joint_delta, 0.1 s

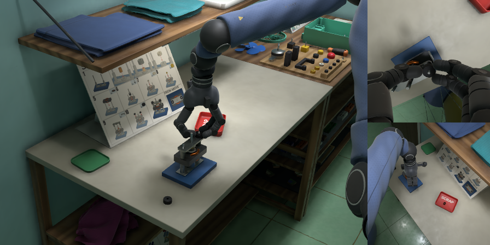R joints 11 133 -16 121 -64 34 -81, 466 -641 115, 1 0 -100, -94 -33 -1, 17, tips 0 -23 158, 15 17 160, -15 17 160. Torso joints 370. Base. Camera 592 629 904, -5 -86 -50, -100 4 3

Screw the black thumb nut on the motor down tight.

R500500500500500500503483t500511495i500496497m500494496 B500500500
